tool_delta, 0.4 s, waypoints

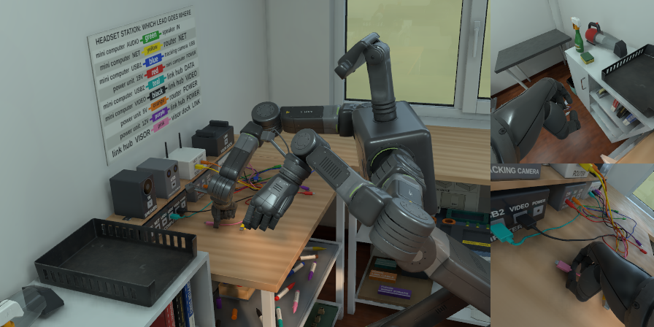R -143 912 1683, -17 99 2, 15 1 99, 0, tips 17 39 106, 19 53 107, 7 45 63, -10 42 57, -22 41 51. L -14 639 1179, -34 91 23, 57 0 82, 7, tips 17 -31 107, 18 -62 108, 6 -43 74, -10 -40 66, -22 -39 60. Base. Camera 907, -2 38 92, 100 6 0

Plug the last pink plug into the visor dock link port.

R502500485t502515491i503486491m500500499r499501499l500500500 L500500500500500500499t500500500i500500500m500500500r500500500l500500500 B500500500
